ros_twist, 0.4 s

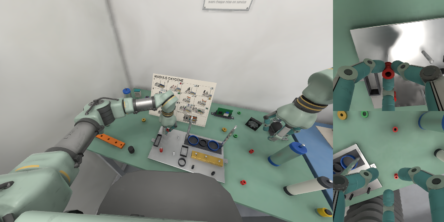R 380 -418 1103, 0 1 -100, -93 -37 0, 34, tips 0 -25 147, 21 13 147, -22 13 146. L 492 18 931, 0 1 -100, 15 -99 0, 12, tips 0 13 146, 13 -7 146, -12 -7 145. Base. Camera 106 2 1494, 70 4 -72, 5 -100 0

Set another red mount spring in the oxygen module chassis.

right_twist: {linear: {x: 0.066, y: -0.109, z: -0.154}, angular: {x: 0.00, y: 0.00, z: -0.48}}
right_gripper: {position: 0.033}
right_thumb: {thumb_x: 0.000, thumb_y: 0.000, thumb_z: 0.000}
right_index: {index_x: 0.000, index_y: 0.000, index_z: 0.000}
right_middle: {middle_x: 0.000, middle_y: 0.000, middle_z: 0.000}
left_twist: {linear: {x: 0.000, y: 0.000, z: 0.000}, angular: {x: 0.00, y: 0.00, z: 0.00}}
left_gripper: {position: 0.000}
left_thumb: {thumb_x: 0.000, thumb_y: 0.000, thumb_z: 0.000}
left_index: {index_x: 0.000, index_y: 0.000, index_z: 0.000}
left_middle: {middle_x: 0.000, middle_y: 0.000, middle_z: 0.000}
cmd_vel: {linear: {x: 0.000, y: 0.000}, angular: {z: 0.000}}
